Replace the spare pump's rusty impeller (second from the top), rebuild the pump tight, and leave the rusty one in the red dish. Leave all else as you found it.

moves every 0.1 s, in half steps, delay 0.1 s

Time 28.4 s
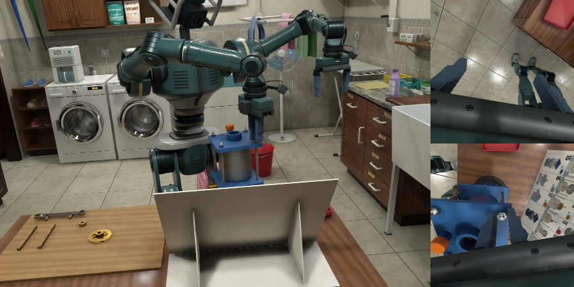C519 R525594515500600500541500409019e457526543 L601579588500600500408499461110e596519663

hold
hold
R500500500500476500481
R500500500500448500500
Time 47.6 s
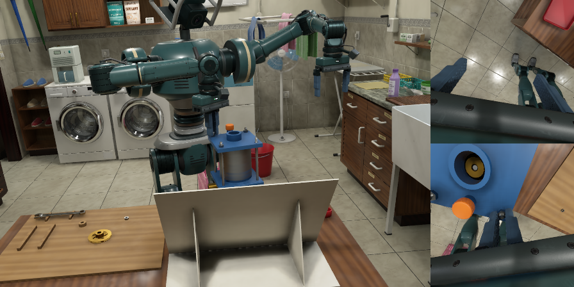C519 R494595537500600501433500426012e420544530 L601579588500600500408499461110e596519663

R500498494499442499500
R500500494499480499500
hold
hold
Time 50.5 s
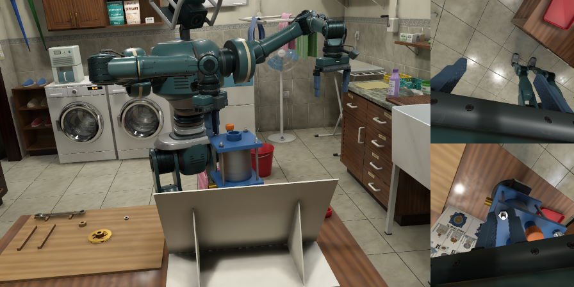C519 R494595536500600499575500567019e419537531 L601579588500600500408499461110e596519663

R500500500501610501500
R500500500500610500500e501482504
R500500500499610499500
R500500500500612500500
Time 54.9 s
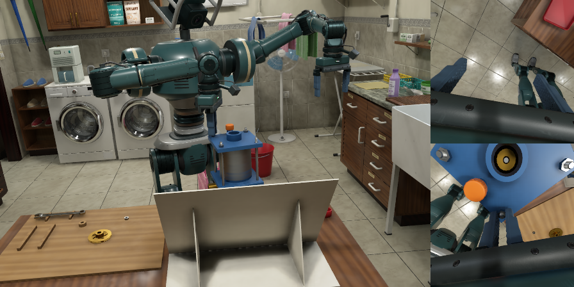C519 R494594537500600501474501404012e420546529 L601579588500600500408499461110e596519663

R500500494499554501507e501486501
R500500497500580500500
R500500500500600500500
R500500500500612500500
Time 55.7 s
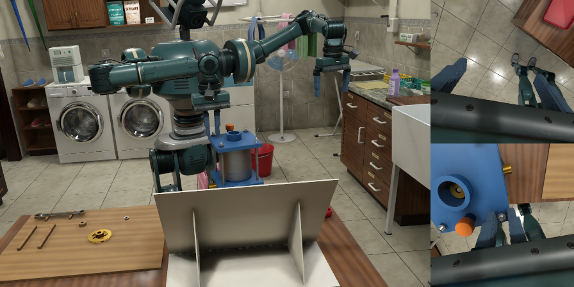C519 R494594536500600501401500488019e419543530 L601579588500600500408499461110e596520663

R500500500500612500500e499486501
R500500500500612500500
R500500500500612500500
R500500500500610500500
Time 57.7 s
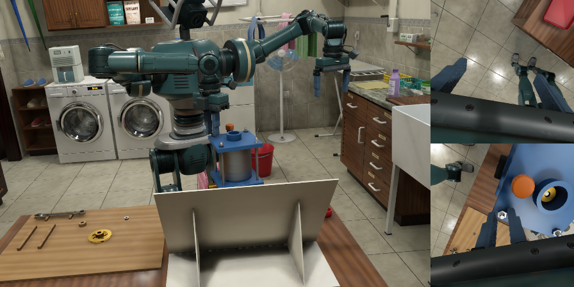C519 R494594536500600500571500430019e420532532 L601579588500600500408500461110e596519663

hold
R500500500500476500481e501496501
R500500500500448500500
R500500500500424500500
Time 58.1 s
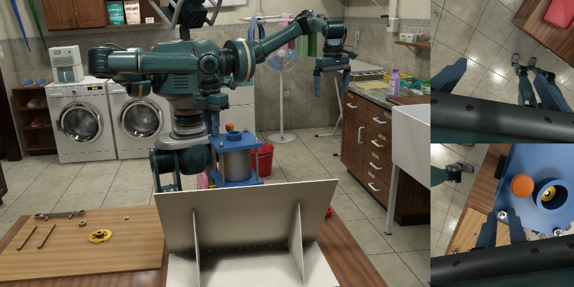C519 R494594536500600500575500434017e419532532 L601579588500600500408499461110e596519663

R500500500500408500500
R499500501500400500500
R499500501500396500500
R499500501500398500500
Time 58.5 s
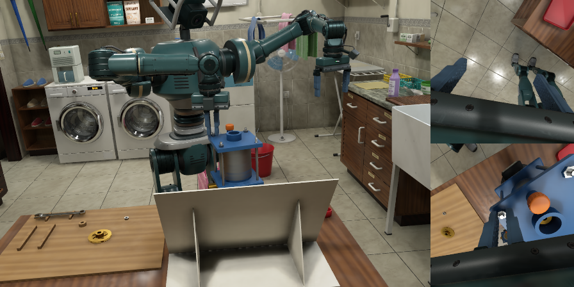C519 R494594536500600500600500493013e419534531 L601579588499600500408499461110e596519663

R497500500500398500500
R497500500500398500500e499506499
R496500501500396500500
R494500500499398501500
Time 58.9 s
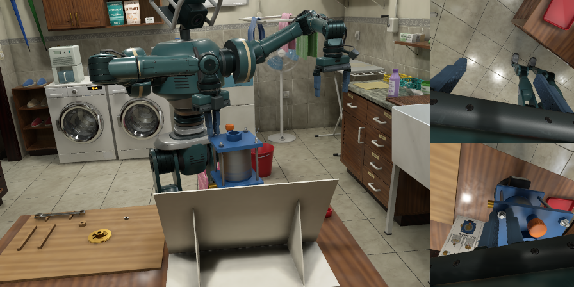C519 R494594536501600500577500564013e419537531 L601579588500600500408499461110e596519663

R494500500499396501500
R494500500499398501500
R494500497499396501500
R494500497499398501500
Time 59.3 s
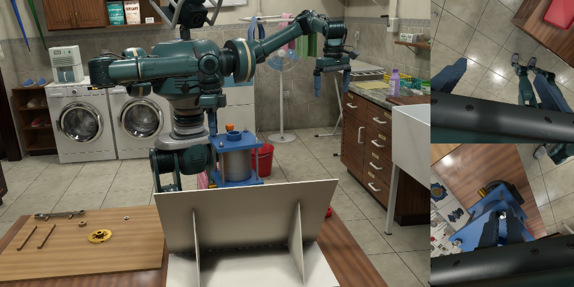C519 R495594537501600500510500600013e419539530 L601579588499600500408499461110e596519663

R494500497499398501500e500502500
R493500496499398501500
R493500496499398501500
R494500494499398501500
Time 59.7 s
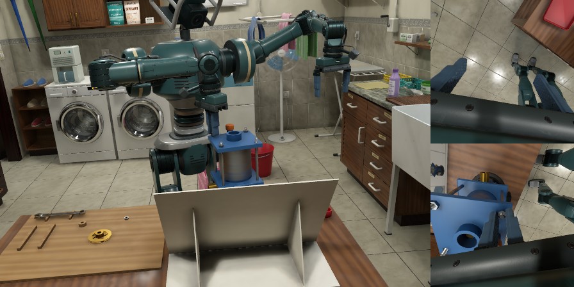C519 R494594537501600501437500578013e419541530 L601579588499600500408499461110e596519663

R494500494497398500500
R494500494497398500500
R496500493497398500500
R496500493497398500500e500500500
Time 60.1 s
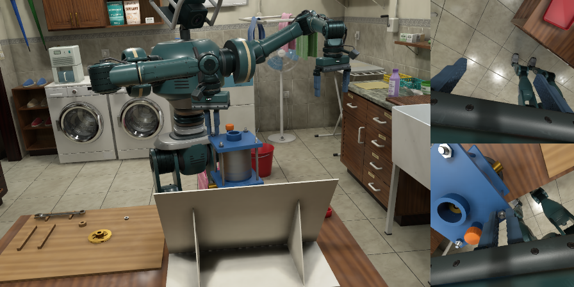C519 R494594537500600501401500512013e419543530 L601579588499600500408499461110e596519663

R496500493497400500500e500500500
R497500494497398500500e500502500
R499500493497400500500
R499500493497398500500
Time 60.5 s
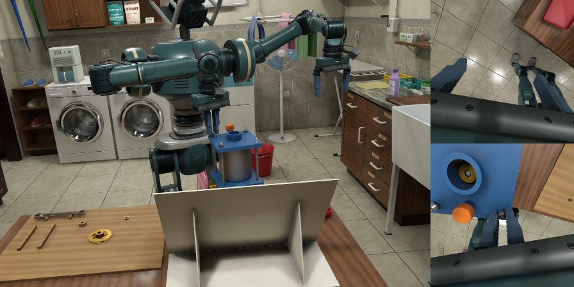C519 R494594537500600501421501439013e419544529 L601579588500600500408499461110e596519663

R499500493497404500500
R500500494497440500500
hold
R500500494500498500500
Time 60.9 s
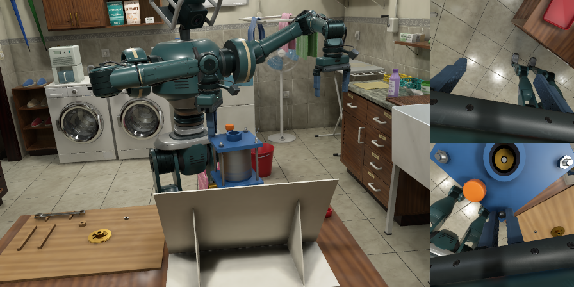C519 R494594537500600500472500404013e420546529 L601579588500600500408499461110e596519663

hold
hold
R500500500500500500500
hold
hold
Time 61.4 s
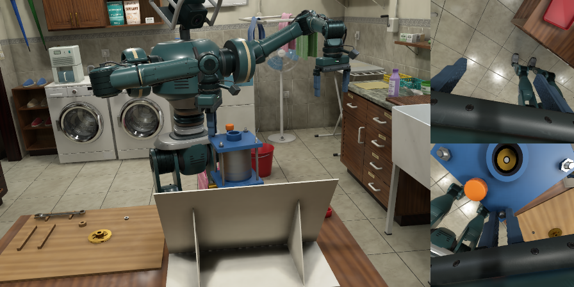C519 R494594537500600501474501403013e420546529 L601579588500600500408499461110e596519663

hold
R500500497500526500510
R500500494500554500506
R500500494499582501500
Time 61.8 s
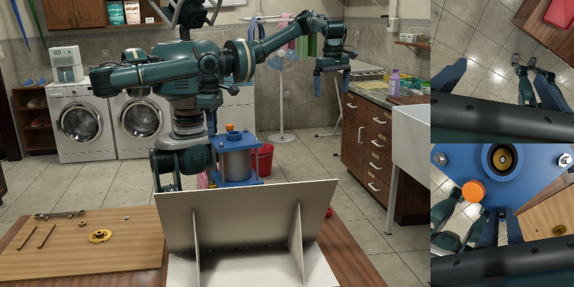C519 R494594537500600501462500407019e420546529 L601579588500600500408499461110e596519663

R500500500500602500500
R500500500500608500500
R500500500500608500500
R500500500500612500500e499488501
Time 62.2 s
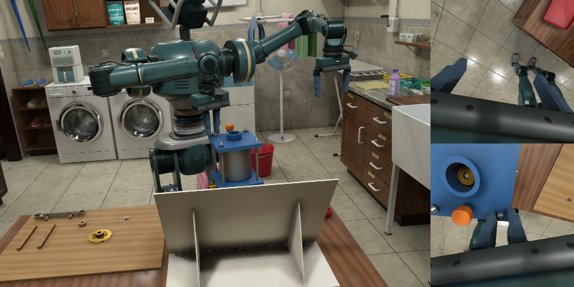C519 R494594536500600500410500457020e420545529 L601579588500600500408499461110e596519663

R500500500500614500500
R500500500500612500500
R500500500500612500500
R500500500500610500500
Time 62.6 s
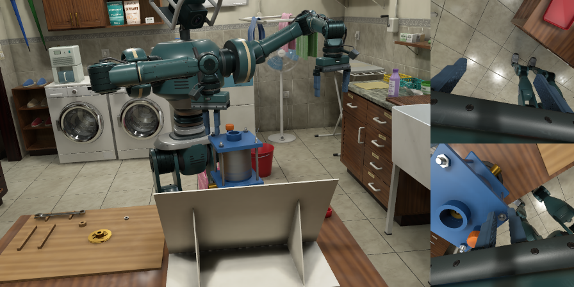C519 R494594536500600500408500540019e419543530 L601579588500600500408499461110e596520663

R500500500501610499500
R501500501501610499500e499488501
R500500500500610500500
R500500500500610500500
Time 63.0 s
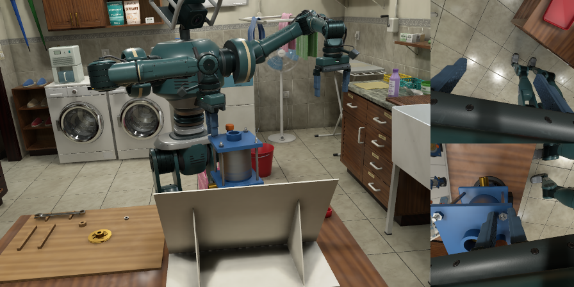C519 R494594536500600500467500594019e419541530 L601579588500600500408500461110e596519663

R500500500500612500500
R500500500500612500500
R500500500500612500500
R500500500500612500500e500484503
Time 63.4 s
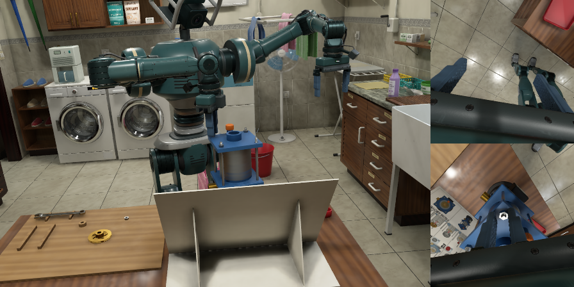C519 R494594536500600500549500587019e419539530 L601579588500600500408500461110e596519663

R500500500500610500500
R501500501500612500500
R500500500500610500500
R500500500500610500500
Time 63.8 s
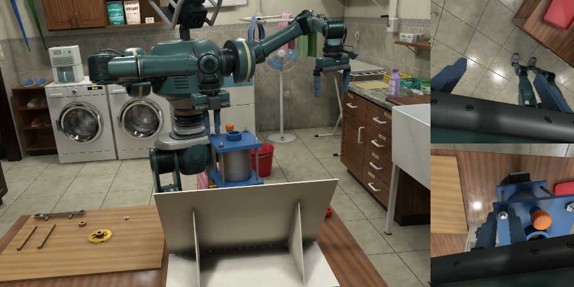C519 R494594536500600499597500523019e419537531 L601579588500600500408499461110e596519663

R500500500501612499500e501484504
R500500500501612499500
R500498500500604500500
R500500500501566501500
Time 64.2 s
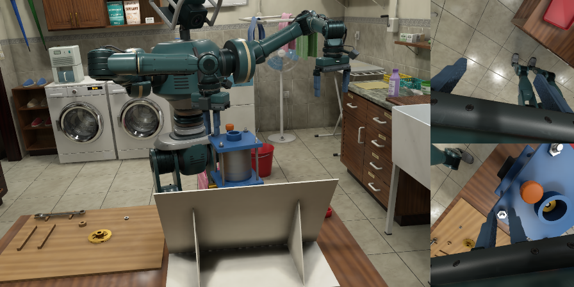C519 R494594536500600500583500444019e419534531 L601579588500600500408499461110e596520663

R500500500
R500500500500502500500
hold
R500500500500496500481
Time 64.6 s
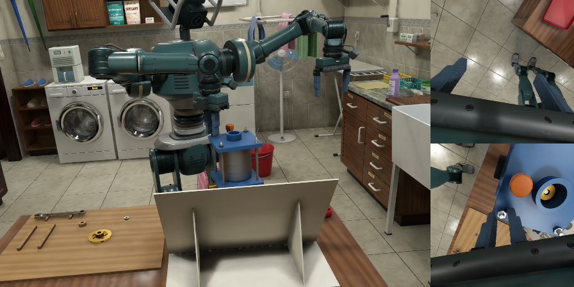C519 R494594536500600500570500429019e419533531 L601579588500600500408499461110e596520663

R500500500500476500500
R500500500500450500500
R500500500500424500500
R500500500500406500500
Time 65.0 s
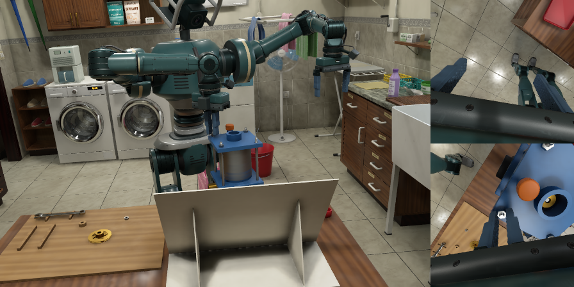C519 R494594536500600500586500450014e419534531 L601579588500600500408499461110e596520663

R499500501500400500500
R499500501500398500500e499506499
R499500501500398500500
R497500500500396500500
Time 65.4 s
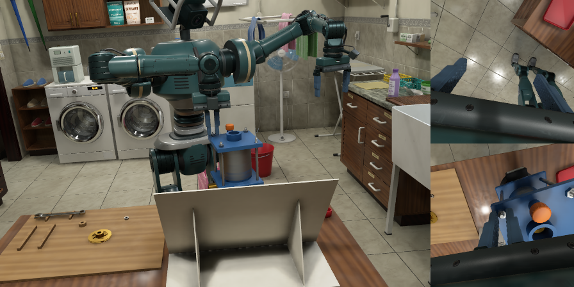C519 R494594536500600500598500522014e419536531 L601579588499600500408499461110e596520663

R496500501500396500500
R496500501500396500500
R494500500500396500500
R494500500500398500500
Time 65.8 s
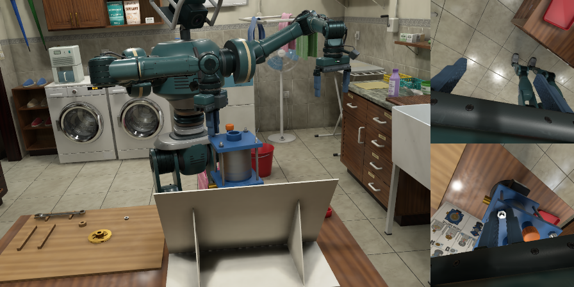C519 R495594536501600500553500585014e419539530 L601579588499600500408499461110e596519663

R493500498499398501500e500502500
R493500498499396501500
R494500497499396501500
R493500496499398501500
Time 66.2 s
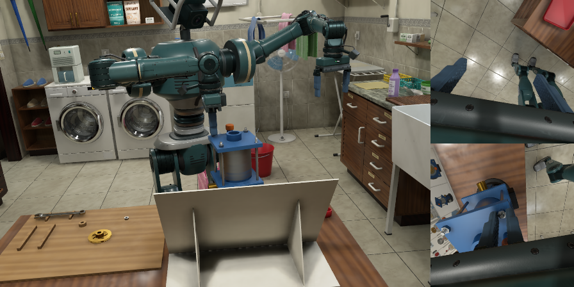C519 R495594537501600500479500598014e419540530 L601579588499600500408499461110e596520663

R493498496499396501500
R494496494499398501500
R494494494497398503500
R494494494496398501500e500498500
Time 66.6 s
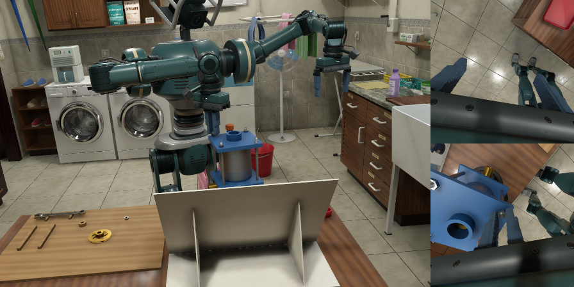C519 R494594537501600501416500555014e419543530 L601579588499600500408499461110e596520663

R494492494497400500500e499492501
R496490493497396500500
R497494494499396501500
R497494494499404501500
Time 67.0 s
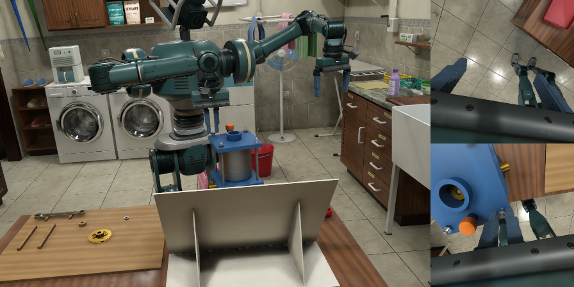C519 R494593537500600501402500480014e419543530 L601579588499600500408499461110e596520663

R497496494497440500500
hold
hold
hold
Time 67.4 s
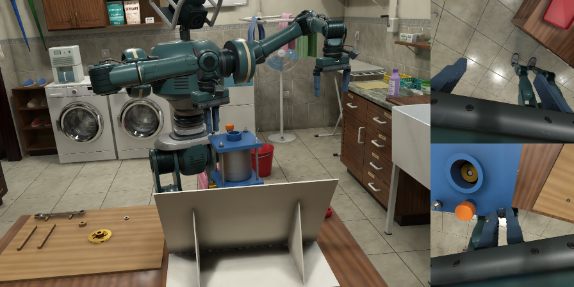C519 R494592537500600500416500446014e420544530 L601579588500600500408499461110e596520663

R499488496
R497476494500506500500
R489466494499516501500
R477466500500524500500
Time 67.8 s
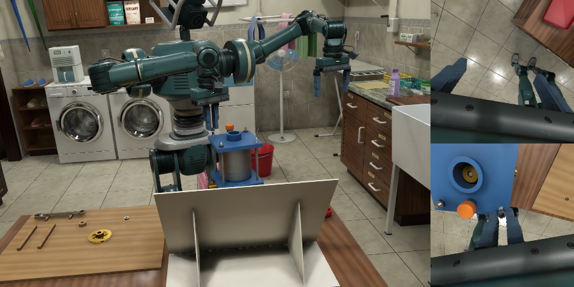C519 R493589536500600500414500449014e419543530 L601579588500600500408499461110e596520663

R458476502500532500500
R435488502500538500500
R414494500500544500500
R404500498500550500500
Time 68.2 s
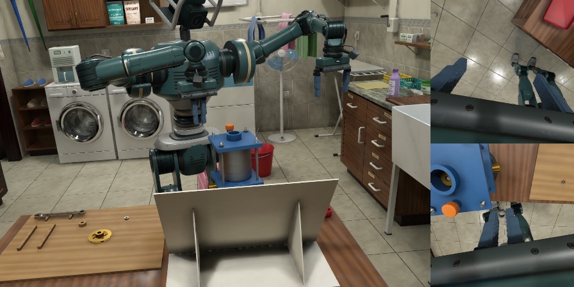C519 R482584537500600500404500473014e411540531 L601579588499600500408499461110e596520663

R402518500501556501500e399506528
R409538501501558501500
R422560500501558501500
R435576499500556500500
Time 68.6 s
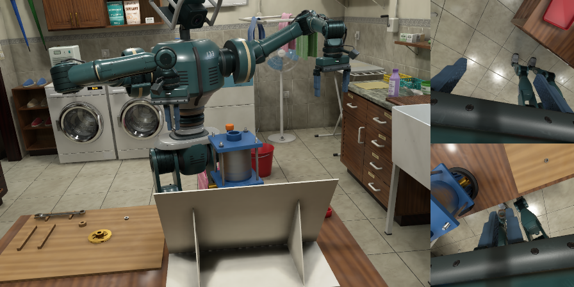C519 R462590537500600500401500515014e389542536 L601579588499600500408499461110e596519663

R445584498500554500500
R449588499500552500500
R450590500500550500500
R452590499500550500500
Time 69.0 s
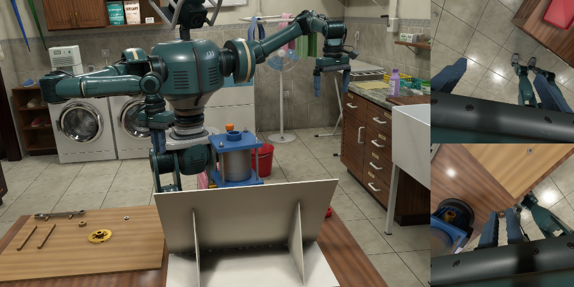C519 R450609537500600500415500553014e376551543 L601579588499600500408499461110e596520663

R452588499500550500500
R452588499500552500500
R452588499500550500500
R452588499499550499500e474512528
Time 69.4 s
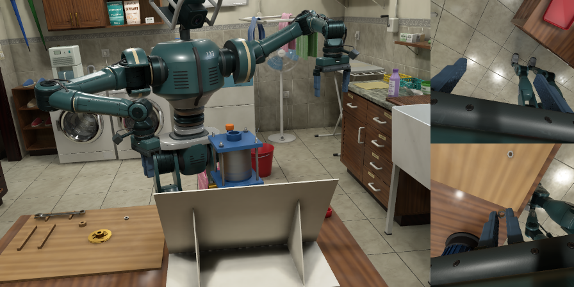C519 R439628537500600501441499581014e368557550 L601579588499600500408499461110e596520663

R452590499499550499500
R453588498500550500500
R462586498500548500500
R475580500500542500500
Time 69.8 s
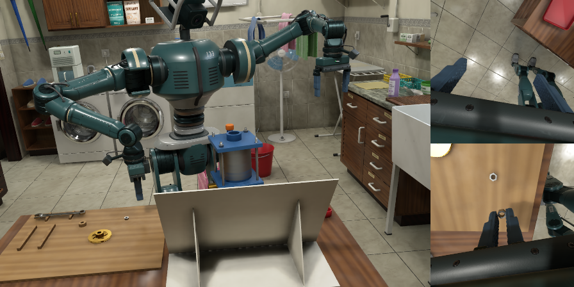C519 R428648537500600501475499597014e363561555 L601579588500600500408499461110e596520663

R489560500500530500500
R497538500500518500500
R500524500
R500514500500502500500
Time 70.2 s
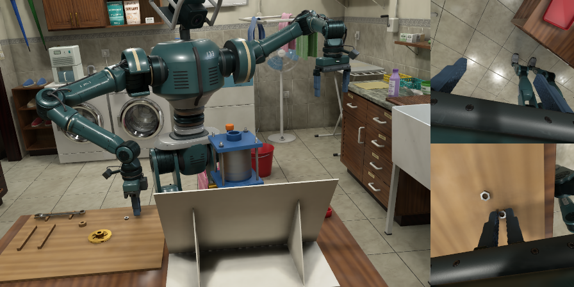C519 R426660537500600501495499600014e365565555 L601579588500600500408499461110e596519663

R500506500
R500506500
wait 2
R500500500
hold
